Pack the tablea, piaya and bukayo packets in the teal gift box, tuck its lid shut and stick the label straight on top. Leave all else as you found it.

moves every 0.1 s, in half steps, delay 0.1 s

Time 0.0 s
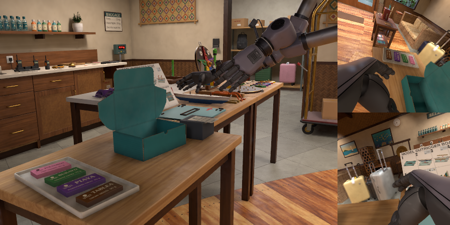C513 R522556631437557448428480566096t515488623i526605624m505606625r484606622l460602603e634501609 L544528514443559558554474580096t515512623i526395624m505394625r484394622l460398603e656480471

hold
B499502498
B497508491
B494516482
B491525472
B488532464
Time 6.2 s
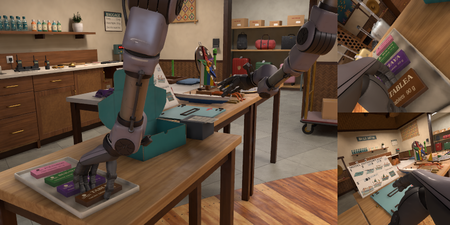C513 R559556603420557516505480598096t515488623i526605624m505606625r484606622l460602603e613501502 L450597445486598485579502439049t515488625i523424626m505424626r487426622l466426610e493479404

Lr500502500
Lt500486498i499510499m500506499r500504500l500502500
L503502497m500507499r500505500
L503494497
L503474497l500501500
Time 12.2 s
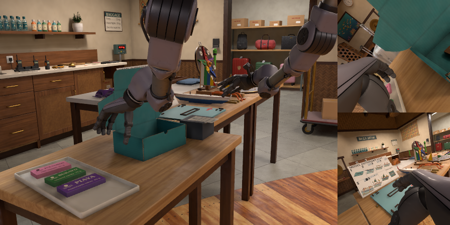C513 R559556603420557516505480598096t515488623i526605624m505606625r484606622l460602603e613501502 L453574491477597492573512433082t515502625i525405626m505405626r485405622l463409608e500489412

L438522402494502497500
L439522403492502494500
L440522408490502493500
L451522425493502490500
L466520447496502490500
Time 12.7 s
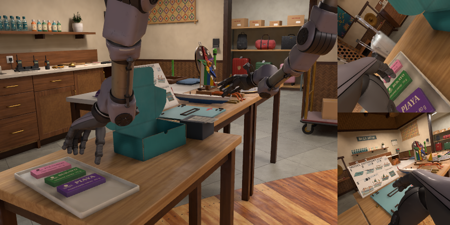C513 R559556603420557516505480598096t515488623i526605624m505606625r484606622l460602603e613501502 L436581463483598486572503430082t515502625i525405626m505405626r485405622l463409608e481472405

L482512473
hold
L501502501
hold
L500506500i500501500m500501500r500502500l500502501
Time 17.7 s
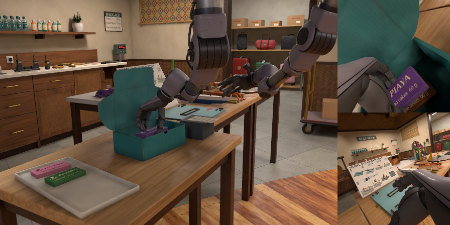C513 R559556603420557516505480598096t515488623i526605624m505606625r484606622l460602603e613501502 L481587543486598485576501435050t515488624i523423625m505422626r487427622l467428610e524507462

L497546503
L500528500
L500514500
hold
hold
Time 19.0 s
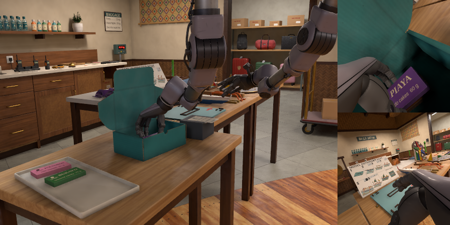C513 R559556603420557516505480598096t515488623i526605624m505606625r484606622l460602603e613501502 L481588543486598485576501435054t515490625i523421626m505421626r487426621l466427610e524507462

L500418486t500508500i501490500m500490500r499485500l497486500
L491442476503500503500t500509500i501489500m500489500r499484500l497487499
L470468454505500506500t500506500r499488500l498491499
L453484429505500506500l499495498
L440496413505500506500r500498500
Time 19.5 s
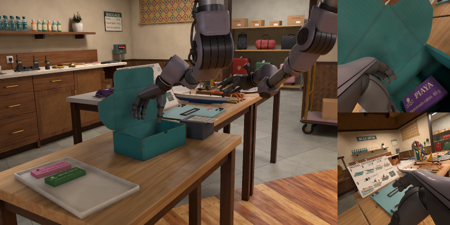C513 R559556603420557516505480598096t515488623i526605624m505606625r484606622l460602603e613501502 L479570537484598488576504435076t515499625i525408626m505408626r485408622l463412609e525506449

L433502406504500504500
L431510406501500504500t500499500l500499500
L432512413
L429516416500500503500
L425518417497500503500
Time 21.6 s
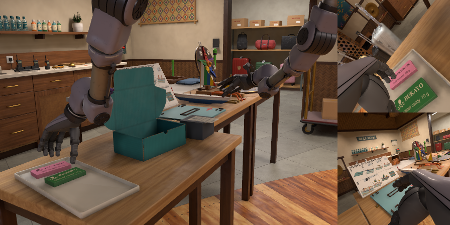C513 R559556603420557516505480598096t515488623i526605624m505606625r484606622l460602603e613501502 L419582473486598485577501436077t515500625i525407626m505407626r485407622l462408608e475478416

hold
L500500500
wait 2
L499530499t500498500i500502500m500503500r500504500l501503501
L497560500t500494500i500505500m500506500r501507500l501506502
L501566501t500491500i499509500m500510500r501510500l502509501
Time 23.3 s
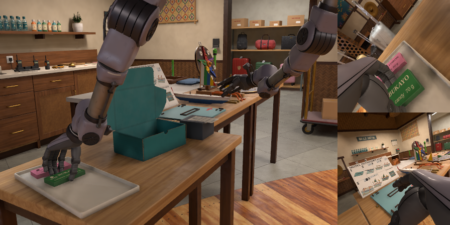C513 R559556603420557516505480598096t515488623i526605624m505606625r484606622l460602603e613501502 L418597474485598485577502436048t516485624i523421625m505422625r487426622l466427610e480489428

L503494497t500487498m500508499r500505500
L500472497
L499450499t501486498i499508499r500503500l500501500
L499436499
L501434499
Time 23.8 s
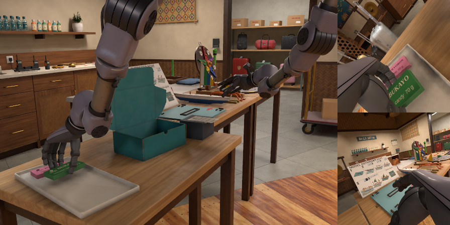C513 R559556603420557516505480598096t515488623i526605624m505606625r484606622l460602603e614501502 L419589474486598485577501436047t515486624i523424625m505424626r487428622l467429610e479486423

L500458500
L500486500
hold
hold
hold
hold
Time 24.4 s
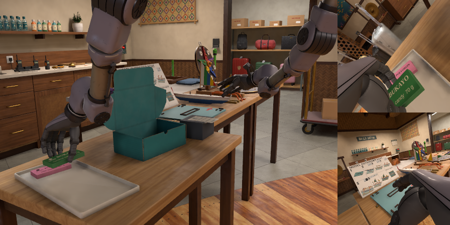C513 R559556603420557516505480598096t515488623i526605624m505606625r484606622l460602603e613501502 L419582473486598485577501436047t515486624i523424625m505424626r487428622l467429610e475478416

L521488519500502503500
L543476539500502506500
L566474559503502506500
L581472572507502504500
L585472576508500503500t501484498i500506499m500506498r500503499
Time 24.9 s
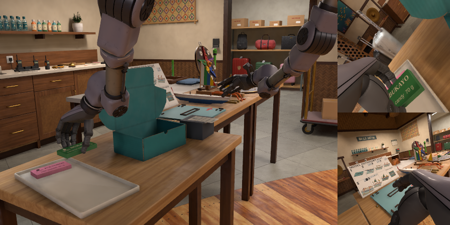C513 R559556603420557516505480598096t515488623i526605624m505606625r484606622l460602603e613501502 L429577483482597486576505435047t515486624i523424625m505424626r487428622l467429610e478480415

L584474577508500503500
L585476582507500502500
L582478582506500500500
L584482586507500499500
L580486584
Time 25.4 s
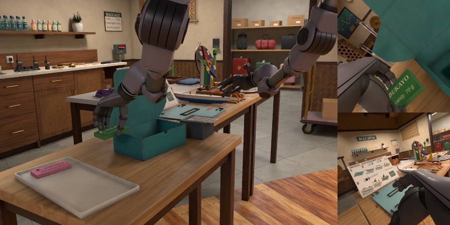C513 R559556603420557516505480598096t515488623i526605624m505606625r484606622l460602603e613501502 L452570506480598493576511436047t516486624i523424625m505424626r487429622l467429610e496492419

L580492587500500497500
L578496591499500496500
L576500596496502496500
L574506593492502494500
L563512581489500494500
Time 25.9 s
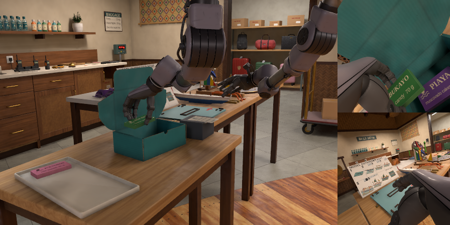C513 R559556603420557516505480598096t515488623i526605624m505606625r484606622l460602603e613501502 L476570533484598490576506435047t516486624i523424625m505424626r487429622l467429610e523506445

L545522562487500495500
L520546536
L501566516499502499500
L493572504
L493564504
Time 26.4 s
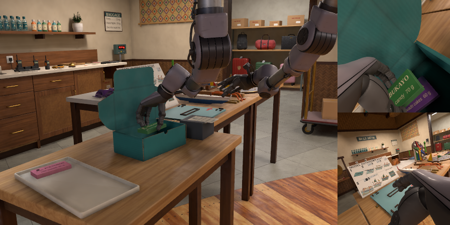C513 R559556603420557516505480598096t515488623i526605624m505606625r484606622l460602603e613501502 L481583543486598485576501435047t516486624i523424625m505424626r487429622l467429610e525507460

L497548503
L499532499
L499516499t499485498m500505499r500502499
hold
hold
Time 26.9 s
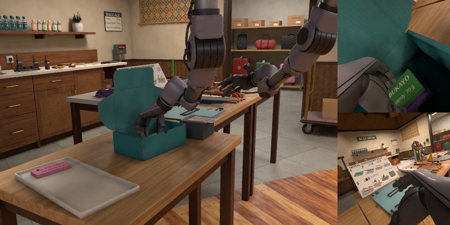C513 R559556603420557516505480598096t515488623i526605624m505606625r484606622l460602603e613501502 L480590543485598485576501435047t516486624i523424625m505424625r487429621l467429610e523507464

R512498486504496499500t500502501i500499501m500498500r500498500l500499501 Lt499489499i500505500m500504500r500501500
R525494471507490496500t500505501i500495501m500495500r500495500l501496502 L501500499t500496500i500502500m500501500r500501500
R540492454512488492500t500508501i499492501m500492500r501492500l501494503 L503498497t501500500i500499500m500500499r500500501
R544488445514486492500t500510501i499491500m500490500r501490500l502493503 L501490499t501501500m500499500r500499500l500499500
R547488439514484489500t500510500i499494499m500489500r501489500l501494503 L502464496i500499500m500499500l500498500
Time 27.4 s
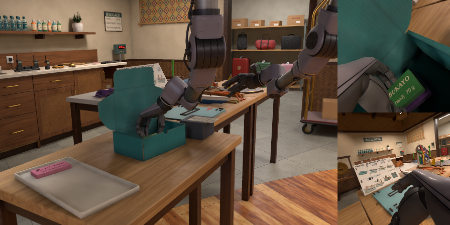C513 R565555595421560515498473596089t515494624i525596627m505600625r484600622l461597606e618504496 L481590543486598485576501435050t516487624i523422625m505423626r487428621l467429610e524507463

R549486435515484486500t500511500m500489500r501489500l501494502 L504436496t500501500i500499500m500499500r500498500
R549486432513484485500t500511500i500496499m500489500r501489500l501494502 L507418493t500503500i500497500m500496500r500495500l499495500
R546486432513486485500t500511500i499493500m500489500r501489500l502492502 L510416490504504504500t499505500i501493500m500492500r499488500l498491500
R544484433512488486500t500511500i499491500m500489500r501489500l502492501 L513438485518516510500i501493500r499488500l497487500
R543482432512488483500t500504500i499490500m500495500r500495500 L516462476532528517500
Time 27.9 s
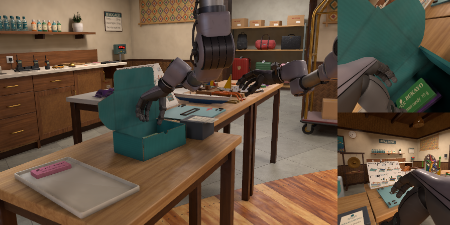C513 R579551578428569513480462590059t515511625i524587626m505583625r486582622l464587609e630507477 L482571542483598489574505433059t516491624i524418625m505417626r486420621l465421610e527507455

R543482429510488482500t500503500i499491500m500496500r500496500l501495500 L526470467538538519500
R542482430510488482500t500502500i500496500m500498500l501495500 L536466463536546515500
R542482430509488480500t500499500i500500499m500499500 L542464460529554508500
R539482430509488480500t500508499i500496499m500497499 L541462459523560503500
R537482432509488480500t500501500i500498500m500499500 L539462460516562499500
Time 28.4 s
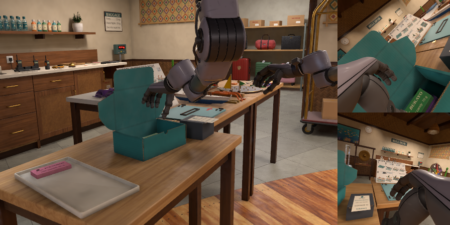C513 R591546558441579513463459583048t515515625i523579625m505578625r487577622l465578609e644505459 L490561534475593527540536415063t515493624i524414625m505414626r486414621l464413610e527500428

R539480430508488479500t500504500i500498500m500499500 L539460463511564498500
R539480430508488479500t500498500i500501500 L541458464509564495500
R537480432508486479500 L542458466504564493500
R537480429506486478500 L542456466502564493500
R539480430506486478500m500501500 L545454469499564493500
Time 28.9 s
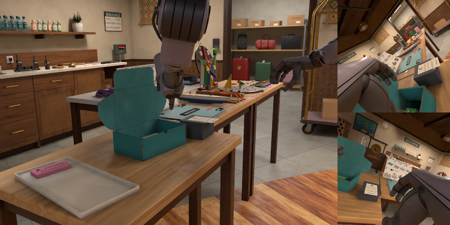C513 R602541539456589514446462575044t515517624i523577625m505576625r487577622l465578609e661496444 L502550525498590543488543410063t515493624i524414625m505414626r486414621l464413610e506489410

R537482429506484478500 L548452469493564496500
R535482429506484478500 L548450469487564501500
R533482433508484479500 L549448467483560505500
R531484440506484480500 L548450469480554508500
R524486450503488486500 L539456474481546509500
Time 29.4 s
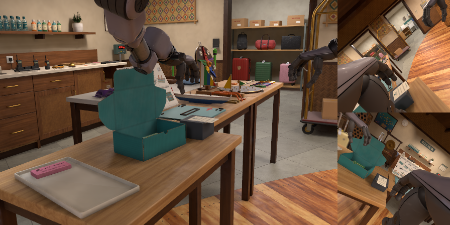C513 R614536518475596515427471562045t515517624i523577625m505577625r487577622l465578609e686474434 L518534515520594526437533430063t515493624i524414625m505414626r486414621l464413610e472474414

R517490465502492490500 L529466481486534508500
R509496480500494494500 L516482488490518504500
hold
R500500500500500500500 L499502499499502499500
hold
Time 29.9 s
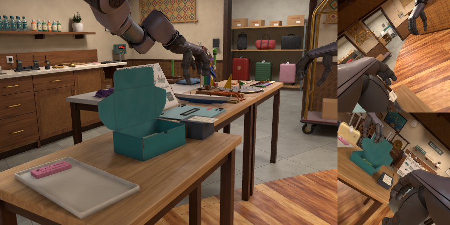C513 R617534514479597515423474558045t515517624i523577625m505577625r487577622l465578609e692468434 L522529512520597516425526439063t515493624i524414625m505414626r486414621l464413610e466472420

hold
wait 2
B501501498
B504505490
B508512480
B512519469
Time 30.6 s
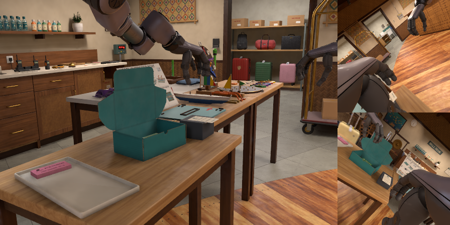C513 R617534514480597516424474559045t515517624i523577625m505577625r487577622l465578609e690468433 L522530513521597516424526440063t515493624i524414625m505414626r486414621l464413610e464472421

B516524458
B520528450
B524533442
B527537435
B529541428
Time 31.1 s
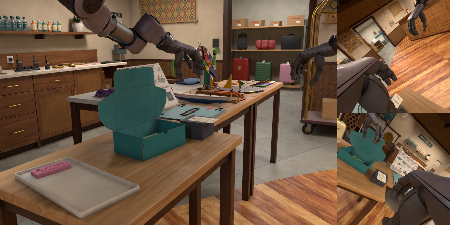C513 R611534515482597519434474571045t515517624i523577625m505577625r487577622l465578609e670468424 L517530530523597513415526453063t515493624i524414625m505414626r486414621l464413610e446472449

B531543424
B531543424
B532543423
B532543422
B531542425
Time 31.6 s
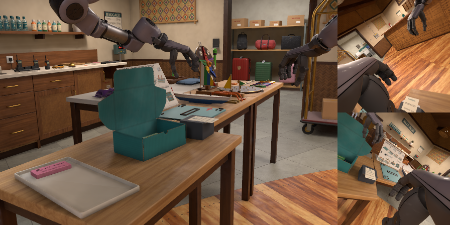C513 R601534519488597523457474587045t515517624i523577625m505577625r487577622l465578609e632468414 L516530560525597505406526480063t515493624i524414625m505414626r486414621l464413610e424472503

B530541427
B528538433
B525535438
B522531445
B518526454
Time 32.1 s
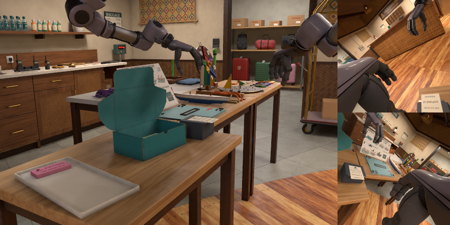C513 R594534525495597526482474595045t515517624i523577625m505577625r487577622l465578609e596468416 L522530588526597499404526505063t515493624i524414625m505414626r486414621l464413610e419472557

B514520465
B510514475
B505508485
B501503494
B498502495
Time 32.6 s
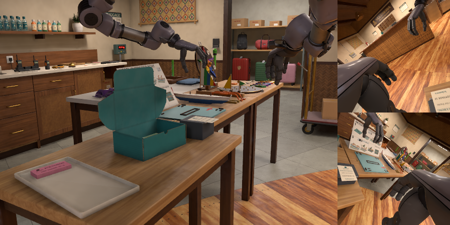C513 R591534529498597526494474596045t515517624i523577625m505577625r487577622l465578609e580468420 L528529600526597495405526517063t515493624i524414625m505414626r486414621l464413610e421472582

B494504489
B490508481
B487511474
B484514466
B481516459
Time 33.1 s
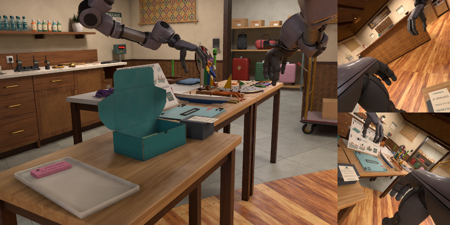C513 R587534524500597526499474597045t515517624i523577625m505577625r487577622l465578609e569468416 L528530598525597494406526523063t515493624i524414625m505414626r486414621l464413610e420472586

B478518454
B476521447
B473524442
B470526436
B469527433
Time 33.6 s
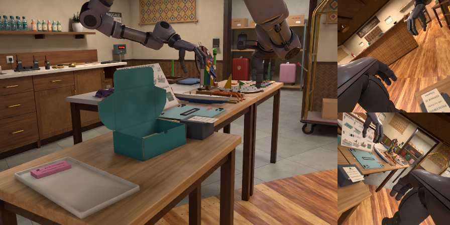C513 R570534511505597526517474595045t515517624i523577625m505577625r487577622l465578609e532468408 L526530595524597489412526540063t515493624i524414625m505414626r486414621l464413610e417472603

B467530427
B466531426
B464532422
B463533419
B463533419
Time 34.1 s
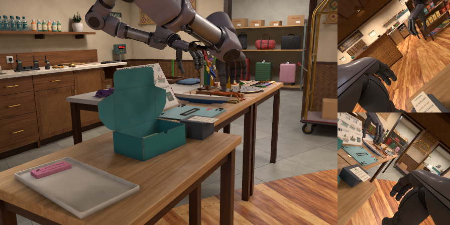C513 R540534498511597523543474587045t515517624i523577625m505577625r487577622l465578609e476468409 L521530591520597483426526562063t515493624i524414625m505414626r486414621l464413610e419472628

B463534418
B463534418
B463534419
B462534417
B463533420
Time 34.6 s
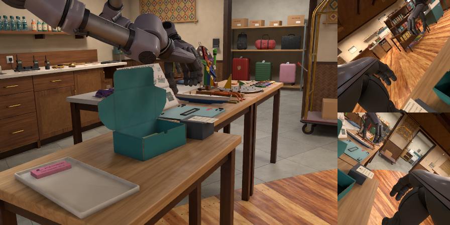C513 R504534493518597519568474569045t515517624i523577625m505577625r487577622l465578609e416468429 L515530587514597478449526582063t515493624i524414625m505414626r486414621l464413610e430472655

B464532422
B465531425
B467529429
B469527433
B472525439
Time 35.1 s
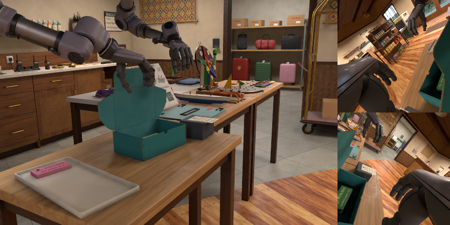C513 R471534499523597513585474546045t515517624i523577625m505577625r487577622l465578609e368468464 L508530587507597475475526593063t515493624i524414625m505414626r486414621l464413610e447472676

B474523442
B477520450
B479518456
B482515462
B485512468
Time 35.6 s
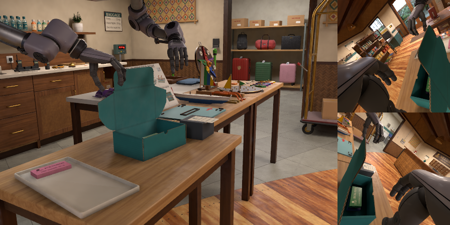C513 R448534511525597507593474526045t515517624i523577625m505577625r487577622l465578609e338468501 L503530587501597474497526597063t515493624i524414625m505414626r486414621l464413610e464472688

B488509475
B491507482
B495504490
hold
hold
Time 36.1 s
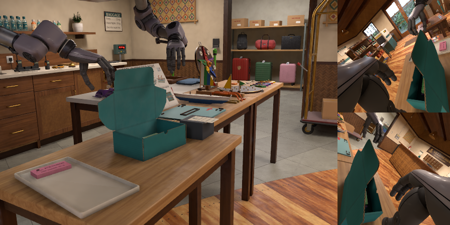C513 R441534515525597505595474520045t515517624i523577625m505577625r487577622l465578609e332468511 L502530588499597474504526596063t515493624i524414625m505414626r486414621l464413610e469472691

hold
hold
R498508516 L486514497t500498500i500501500m500501500r500501500
R499518531 L471532492t500495500i500504500m500504500r500504500l501503500
R496528545 L455548490t500494500i500505500m500505500r500505500l501507500
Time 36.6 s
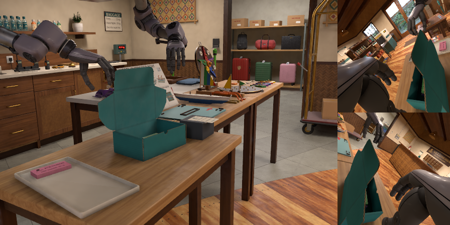C513 R441536517525597505595474520045t515517624i523577625m505577625r487577622l465578609e332470518 L500532587499597474504526596062t515492624i524415625m505415626r486415621l464414610e463476688

R500534550 L452552487t500495500i500505500m500506500r500505500l501504500
R502532540 L459546489500502500500t500496500i500505500m500506500r500505500l501503500
R505528526 L473536492t500496500i500504500r500504500l501503500
R505516509 L487520495t500498500i500502500m500501499
Lt500493499i500504499m500502499
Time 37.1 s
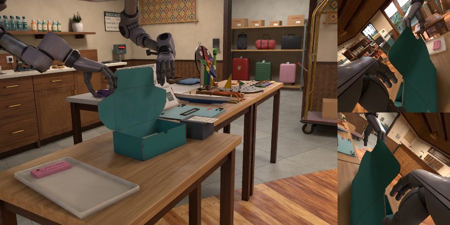C513 R441544527525597505595474520045t515517624i523577625m505577625r487577622l465578609e336476539 L490544584499597474504526596047t515485624i523422625m505423626r486422621l465421610e447483679

R500500500 L500500500t500499500i500501500m500500499
Lt500497500i500502500m500501500
Lt500502500i500499500m500499500
hold
Li500499500
L501498501
hold
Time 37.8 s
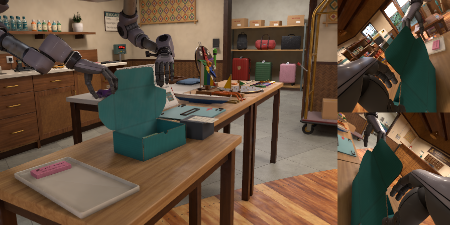C513 R441544527525597505595474520045t515517624i523577625m505577625r487577622l465578609e336476539 L490544584499597474504526596045t515483624i523423625m505423625r486423621l465422610e447483679

hold
hold
R500520500500502500500t500501500i500499500m500498500r500498500l500499500 L500522500t500499500i500501500m500501500r500501500
R500542500t500505500i500495500m500495500r500495500l501495500 L500542500t500495500i500505500m500505500r500505500l501503500
R500548500t500508500i499492500m500492500r501491500l502492500 L500548500t500492500i499508500m500508500r501508500l501507500
